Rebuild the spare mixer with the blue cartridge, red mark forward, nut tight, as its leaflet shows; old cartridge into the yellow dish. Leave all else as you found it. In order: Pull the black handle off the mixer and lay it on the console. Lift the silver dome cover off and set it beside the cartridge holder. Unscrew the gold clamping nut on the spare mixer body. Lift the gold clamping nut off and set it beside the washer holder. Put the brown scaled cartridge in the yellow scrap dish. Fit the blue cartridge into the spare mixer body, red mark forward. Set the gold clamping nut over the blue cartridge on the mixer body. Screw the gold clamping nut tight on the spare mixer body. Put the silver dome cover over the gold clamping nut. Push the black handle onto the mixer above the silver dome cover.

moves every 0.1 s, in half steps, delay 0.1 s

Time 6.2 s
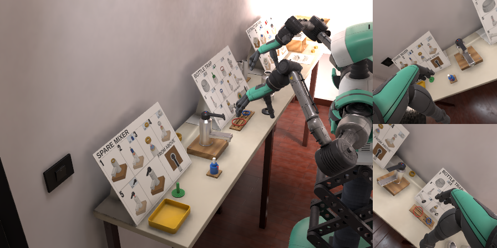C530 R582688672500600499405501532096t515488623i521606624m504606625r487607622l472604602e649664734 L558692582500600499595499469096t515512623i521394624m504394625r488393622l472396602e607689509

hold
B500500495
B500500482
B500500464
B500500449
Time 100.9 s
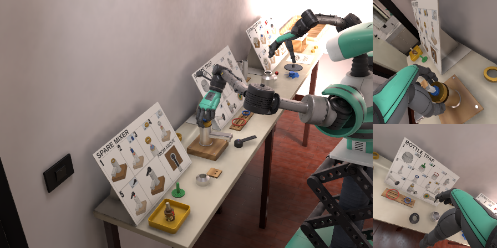C530 R606688701500600499422501563096t515488623i521606624m504606625r487607622l472604602e690664736 L515733641500600501539499592051t515486625i523421626m507421625r490460566l478461559e560675590

L503498501500436500500t500495500i500506500m500505500
L502500499500476500500t500495500i500501500m500505500
Lt501498499i500502499m500502499
Lt501492499i500505499m499503499r500500498l501500499
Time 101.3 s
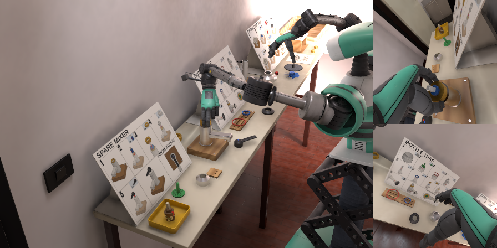C530 R606688701500600499422501563096t515488623i521606624m504606625r487607622l472604602e691664736 L516733641500600500501500600044t514483625i524424626m507425626r490460566l478461559e561675597

Lt502486497i499507498m499505498r500500497l501500497
L501498502t501485498i499507499m500506499r500500497
L500498500500526500500t501485498i499508499m500507499r500500497l501500497
L499498498500566500500r500500497
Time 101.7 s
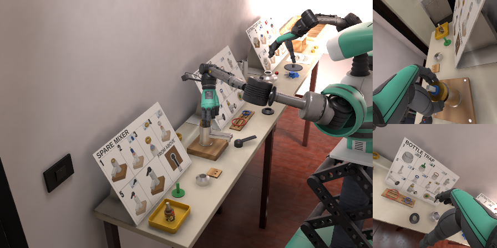C530 R606688701500600499422501563096t515488623i521606624m504606625r487607622l472604602e691664736 L516733641500600500514500599042t515481624i524424625m506425625r490460562l479461556e561675595

L499498498500594500500i499509499m500508498r500500497l501499498e500476432
L499500498500602500500m500507498r500500497l500500498
L497500499498604501500e506484416
L497498499499604503500r500499497l500500498
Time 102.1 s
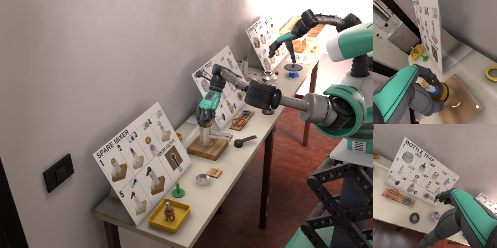C530 R606688701500600499422501563096t515488623i521606624m504606625r487607622l472604602e690664736 L515733641501600500577500564042t514482625i523425625m506426625r491460559l479461554e561671580

L500498500500604500500
L500500500500602500500
L498500501500602500500r499499499l500499499e519526406
L498498501500604500500
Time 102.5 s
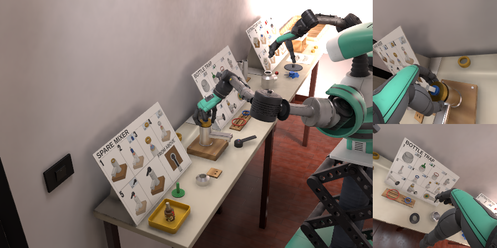C530 R606688701500600499422501563096t515488623i521606624m504606625r487607622l472604602e690664736 L515733641501600500600499505042t515482625i523425626m506426625r490459557l479460552e564675560

L500498500500604500500
L500500500501604502500t501485497r500498499l500499499
L500498500501602502500e517524459
L499498498500598500500
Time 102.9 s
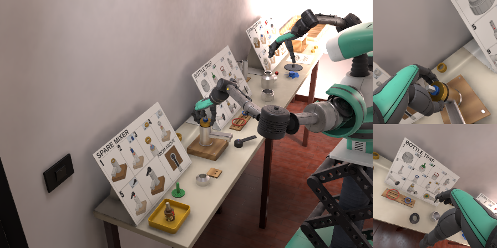C530 R606688701500600499422501563096t515488623i521606624m504606625r487607622l472604602e690664736 L515733641500600499571499429042t515482624i523425626m506426625r490457556l478458551e568682548

L498498501500594500500t500492499i500505499m500504499
L498498501500594500500t499500500i500501500m500501500r500501500
L500498500502572499500t499501500i500499500m500499500
L500498500502504499500t499502500i500499500m500498500
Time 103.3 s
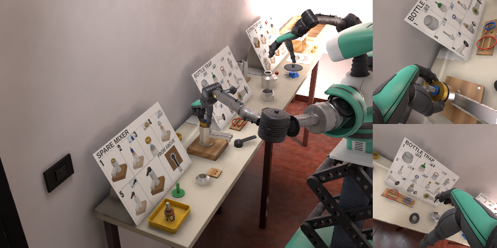C530 R606688701500600499422501563096t515488623i521606624m504606625r487607622l472604602e690664736 L515733641500600499525499403044t515483625i524423626m506425625r490458556l478458551e567684549

L502500499500440500500t499502500i500498500m500497500l500500501
L504500498500410500500t500503500i500498500m500497500
L504500500502406499500t500499500i500501500m500499500r500501504l500501503
L503500501502400499500t500494500i500506500m500505500r500502510l501503508
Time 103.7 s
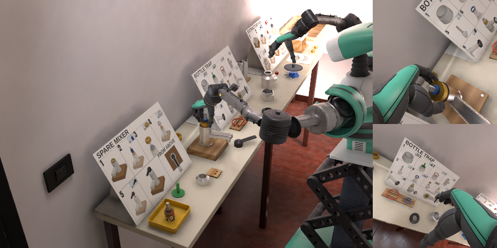C530 R606688701500600499422501563096t515488623i521606624m504606625r487607622l472604602e690664736 L515733641501600500570500429049t515485625i524422626m506422625r490458557l478459552e568683547

L501500502500394500500
L499500503498418501500t500495500i500500499m500505500l501501505
L500500500498460501500t502495499i499503499m500501499
Lt503488498i499505499m500503499r500499498l500499498
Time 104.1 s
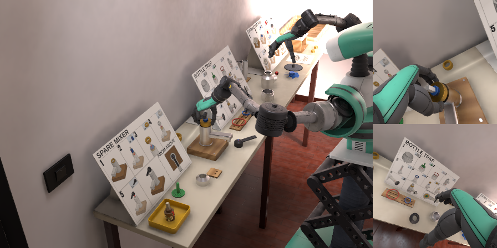C530 R606688701500600499422501563096t515488623i521606624m504606625r487607622l472604602e690664736 L515733641500600500597500475044t513483625i524424625m506425626r490460566l479461560e565680553

L500500500500498500500t504483497i499508499m500505498r500500497l501500497
Lm500506498r500500497l501500497
Li499508499r500500497l501499497
Lr500500497l500500498
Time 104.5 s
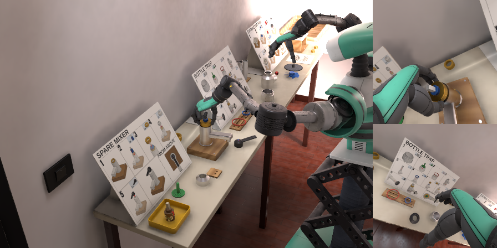C530 R606688701500600499422501563096t515488623i521606624m504606625r487607622l472604602e690664736 L515733641500600500597500476042t514482624i524425625m506426625r490460562l479460555e565680553

L500498500499512498500t504475494i499512498m500510497r500500497l500500498
L500498500499532498500t505469491i499515497m500513496r500500497l500500498
L501500502500546500500t504469491i499516497l500499498
L501498502501550502500t503469491r500499498l500499498e510510478
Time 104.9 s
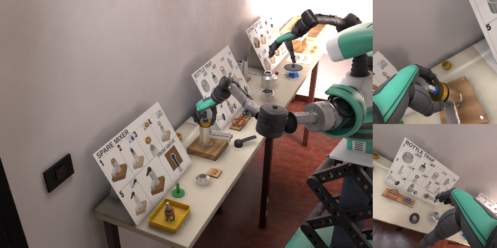C530 R606688701500600499422501563096t515488623i521606624m504606625r487607622l472604602e690664736 L515733641500600500591499458041t515481624i524425625m506426625r490460559l479460553e566682550

L501498502500550500500r500499498
L499498503500548500500i498517496m499513496l500499499
L500498500500548500500
L500498500500550500500t504469491r499499499l500499499
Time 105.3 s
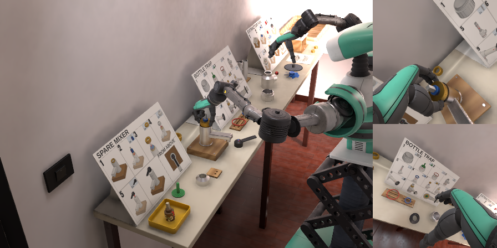C530 R606688701500600499422501563096t515488623i521606624m504606625r487607622l472604602e690664736 L515733641500600500571500430040t515481624i524425625m506427625r490459557l478459552e568684547

L500498500500550500500
L500498500500550500500
L501498502500550500500t500469491r500498499
L503498501501550502500e495496513
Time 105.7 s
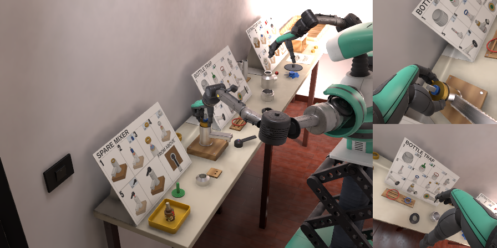C530 R606688701500600499422501563096t515488623i521606624m504606625r487607622l472604602e690664736 L515733641501600500542499409040t519481625i524425625m505428625r490458556l478458551e567685548

L503498501501550502500
L503498501498552501500t496469491m501511497
L503498501500544500500
L502498499500530500500
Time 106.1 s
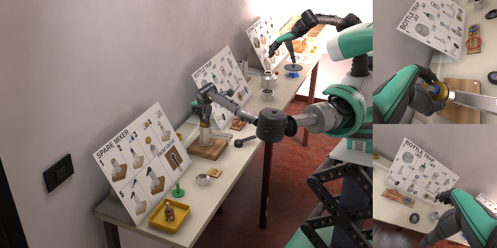C530 R606688701500600499422501563096t515488623i521606624m504606625r487607622l472604602e690664736 L515733641500600500509500400040t517481624i524425625m505427625r490457556l478458551e565684552

L502498499500520500500
L502498499500518500500
L502498499500518500500t497469491m501512496
L502498499500518500500
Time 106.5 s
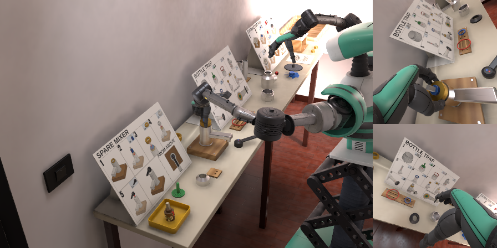C530 R606688701500600499422501563096t515488623i521606624m504606625r487607622l472604602e690664736 L515733641500600500496500400040t517481624i524425625m505427625r490457556l478458551e564685554

L502498499500518500500
L503498501498518501500t495470491
L503498501498518501500
L504498498500518500500
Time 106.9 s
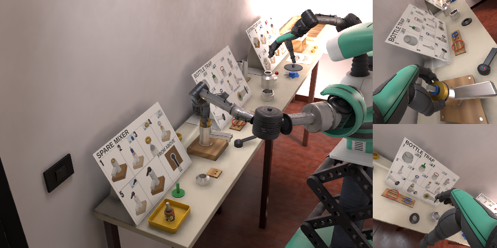C530 R606688701500600499422501563096t515488623i521606624m504606625r487607622l472604602e690664736 L515733641500600500483500401040t518481624i524425625m505427625r490457556l478458551e563685556

L504498498500518500500
L502498499500518500500
L502498499500498500500t493470490
hold
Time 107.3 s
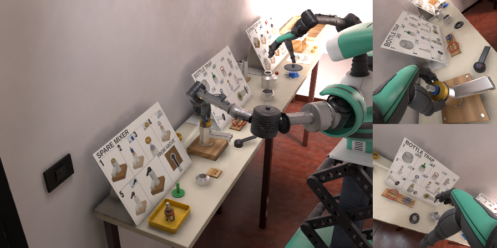C530 R606688701500600499422501563096t515488623i521606624m504606625r487607622l472604602e690664736 L515733641500600500479500402040t517481624i524425625m505427625r490457556l478458551e563685558

hold
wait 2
Lt496477494i499513497m501509497
Lt498492499i500504500m501503500
Lt500501500i500499500m500499500
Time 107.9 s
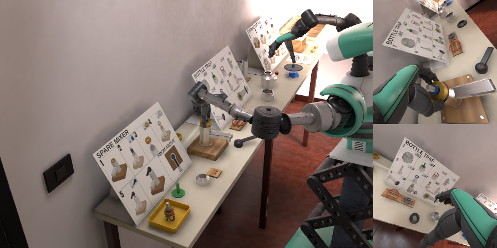C530 R606688701500600499422501563096t515488623i521606624m504606625r487607622l472604602e690664736 L515733641500600500481500402041t516481624i524424625m505426625r490457556l478458551e563685557

Lt500501500i500499500m500499500
Lt499501500i500498500m500498500
Lt499502500i500498500m500498500
Lt499506500i500495500m500495500r500501501l500501501
Lt499505500i500497500m501495500r500501502
